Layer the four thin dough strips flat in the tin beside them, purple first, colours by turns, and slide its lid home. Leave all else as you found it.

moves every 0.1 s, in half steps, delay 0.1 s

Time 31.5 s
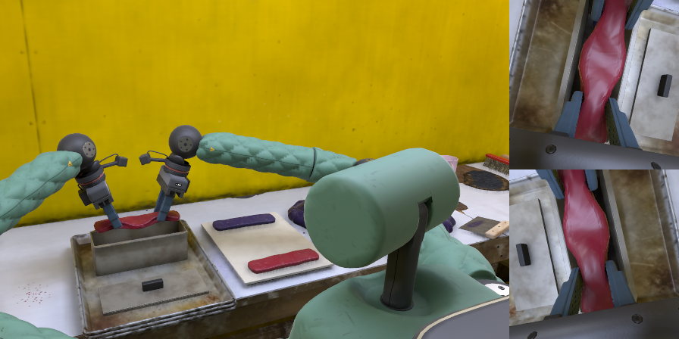C519 R443633536467593485460500591032e586604545 L419633525533593515541500409031e369610398

hold
hold
hold
R502514499501498497500 L504514498499500503500
R502532499502498495500 L504532498499500507500
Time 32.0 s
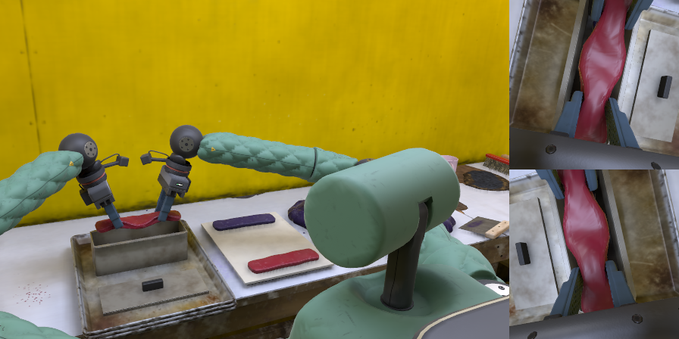C519 R444633536467593485459500591032e587604545 L419634526533593515541500409031e369610398

R502546499502500495500 L504546500499500507500
R504550500503500497500e487524501 L503550501498500505500
R504554500503500497500e487526501 L504554498
R504552498e487530501 L504552498499500503500
R501544497e489528500 L501544497
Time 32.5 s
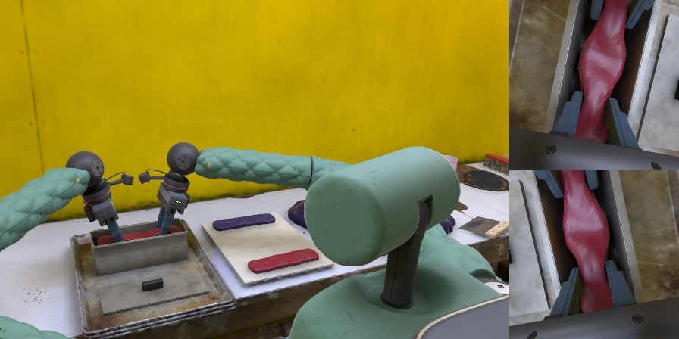C519 R444647536471595487459500591032e586608545 L419647526529595513541500409031e369614398

R502534499e489528500 L502534499
R504522498 L502522499
R504514498500500500511 L504512498500500500510
L504506498
hold
